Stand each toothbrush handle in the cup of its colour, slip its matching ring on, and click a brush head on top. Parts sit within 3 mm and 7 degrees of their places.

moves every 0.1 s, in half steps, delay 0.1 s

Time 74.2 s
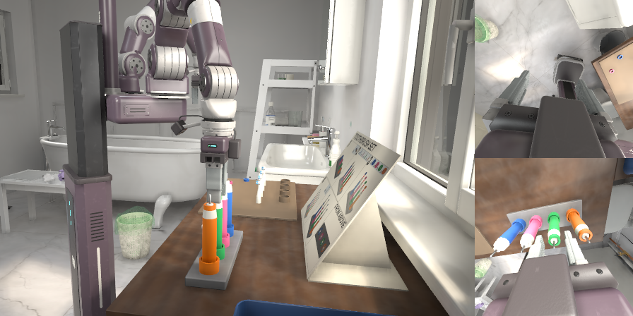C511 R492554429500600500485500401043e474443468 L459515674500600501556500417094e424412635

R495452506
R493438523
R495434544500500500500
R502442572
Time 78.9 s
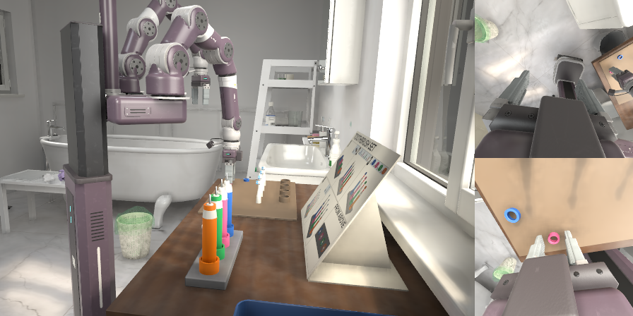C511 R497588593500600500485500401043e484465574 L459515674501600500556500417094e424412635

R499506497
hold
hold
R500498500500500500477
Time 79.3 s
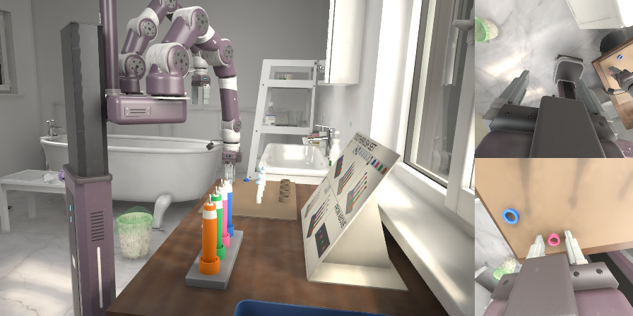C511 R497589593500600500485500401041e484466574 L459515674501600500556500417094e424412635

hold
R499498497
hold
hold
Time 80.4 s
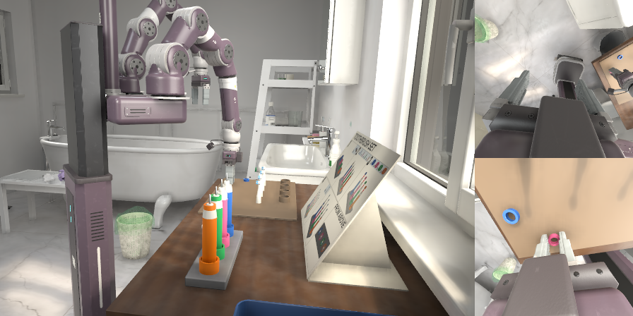C511 R497587592500600500485500401023e484464574 L459515674500600500556500417094e424412635

R504454460
R507452435
R512454415
R510458403
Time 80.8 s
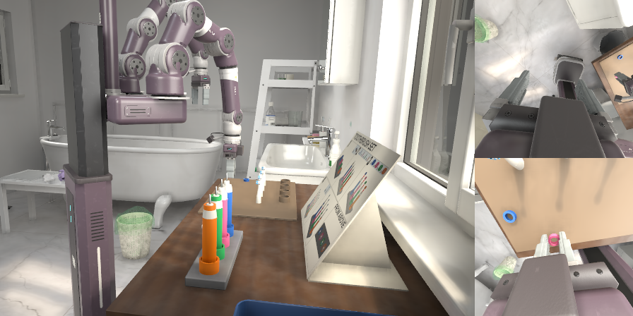C511 R498579583500600500485500401023e485453565 L459515674501600500556500417094e424412635

R509460398
R509460398
R507460397e507462424
R504462398499500502500e502462421 Le502500501
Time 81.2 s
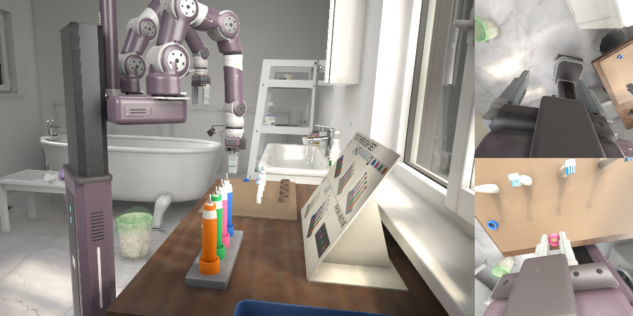C511 R500570561500600500485500401023e488444550 L459515674500600500556500417094e424412635

R503460400
R501460399
R501460399
R501460399
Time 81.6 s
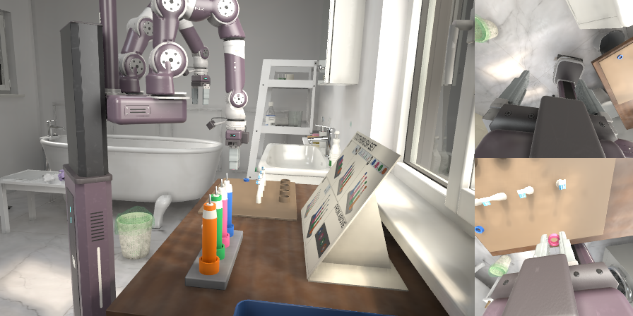C511 R501560537500600501485501401023e487435533 L459515674501600500556500417094e424412635

R500460398
R498458397
R497458399e482466434 Le500502500
R495460398e488466437 Le500502500
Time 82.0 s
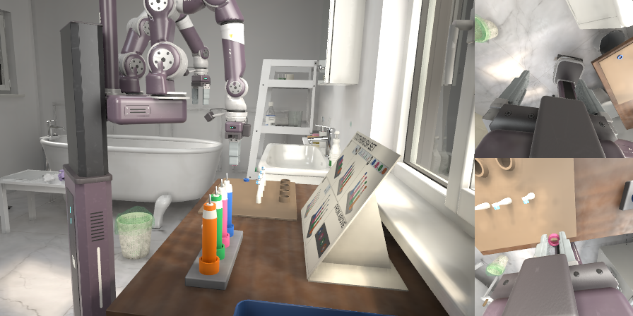C511 R501553518500600501485501401023e483427518 L459515674500600500556500417094e424412635

R495462398500500500500
R496462396
R494464395497500501500
R492466395
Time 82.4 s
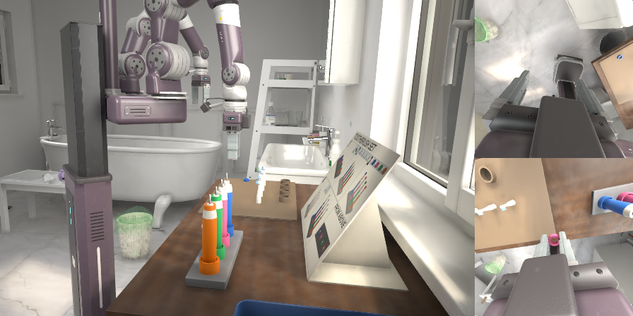C511 R500544493501600501485501401023e477422506 L459515674501600500556500417094e424412635

R492468395
R491472394
R490478391
R490484391
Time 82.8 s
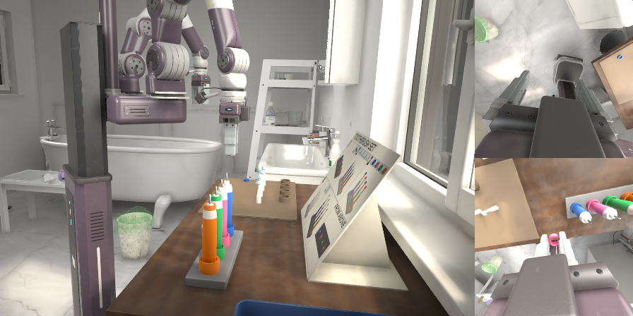C511 R498538471500600501485501401023e473421497 L459515674501600500556500417094e424412635

R490494391
R488502395
R489516406
R491528425498500499500
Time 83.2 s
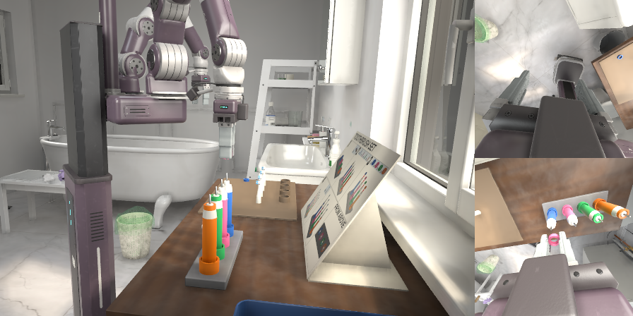C511 R496538451500600501485501401023e473426485 L459515674501600500556500417094e424412635

R495534455
R499532479
R498518495
hold
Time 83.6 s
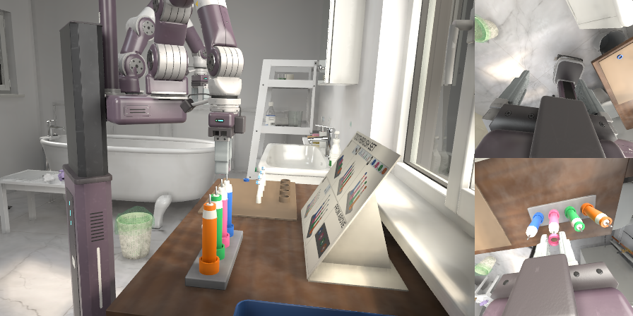C511 R495545443500600500485500401023e474432479 L459515673501600501556500417094e424412635

hold
hold
hold
hold
hold
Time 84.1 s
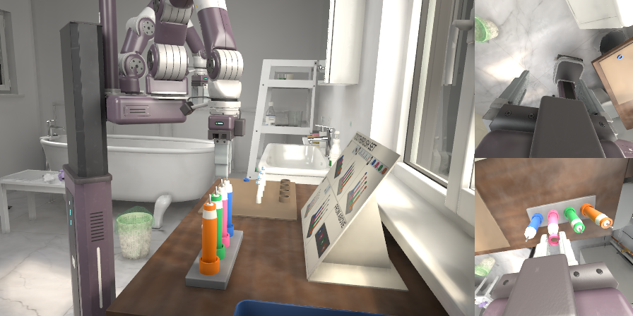C511 R495545443500600500485500401023e474432479 L459515674500600501556500417094e424412635

R499498502
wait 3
R496514503
R496530505
R496532503
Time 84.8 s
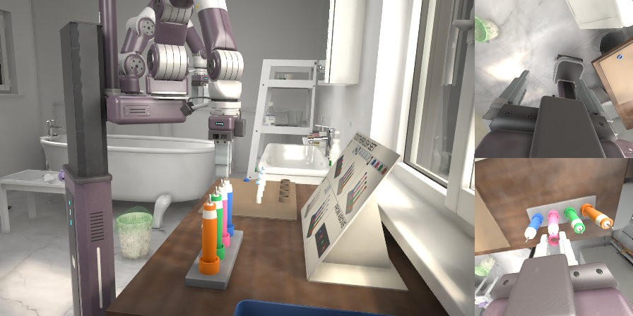C511 R495547443500600500485500401023e475434478 L459515674501600501556500417094e424412635

R497526501
R497522501
R499520502
R499510502
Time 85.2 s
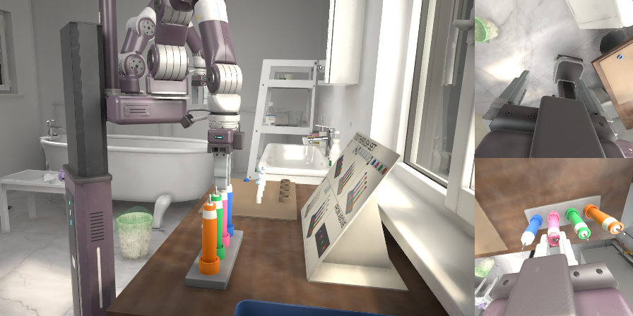C511 R494554443500600500485500401023e476438476 L459515674500600501556500417094e424412635

hold
hold
hold
R497500501500500500520
hold
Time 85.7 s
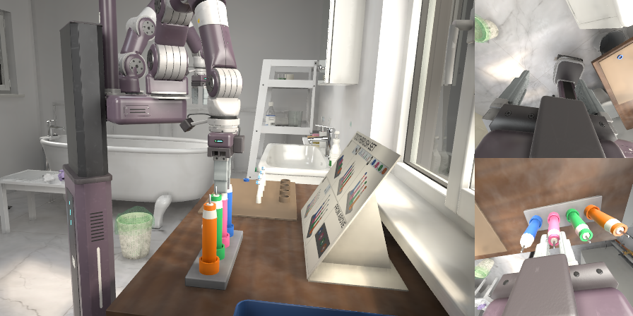C511 R494554444500600500485500401023e476438476 L459515674500600501556500417094e424412635

hold
hold
R497484501
R495462502
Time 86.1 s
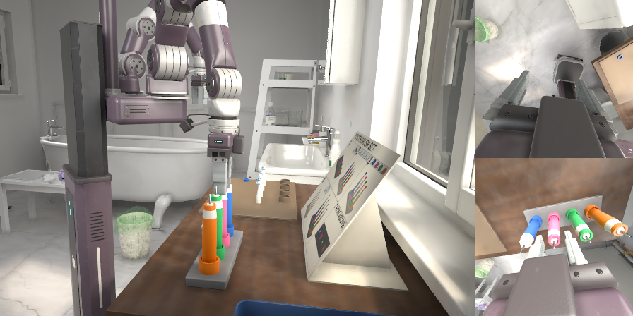C511 R494554444500600500485500401043e476437476 L459515674500600501556500417094e424412635

R492446512
R494438532
R499442557
R505454582
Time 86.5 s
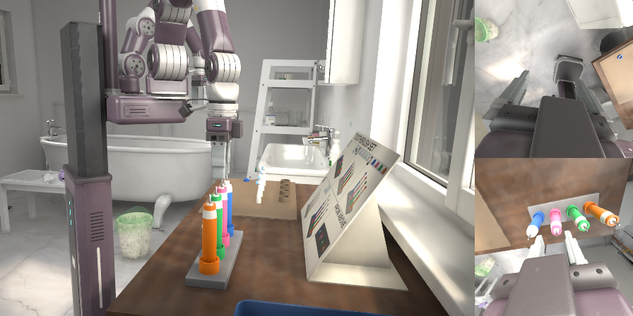C511 R494541450500600499485499401043e473427484 L459515674500600501556500417094e424412635

R508472601
R510488609
R512500610
R511508612
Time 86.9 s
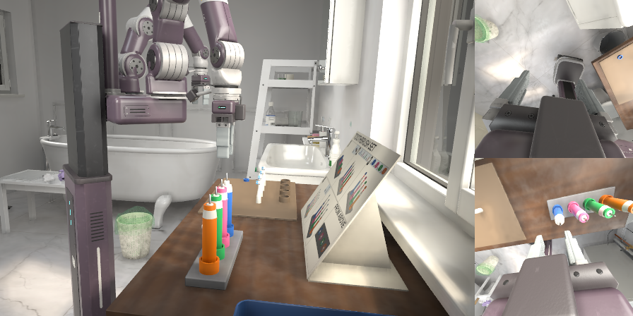C511 R496538469500600499485499401043e473421498 L459515674500600501556500417094e424412635

R510516609
R510522609
R511524607
R511526607
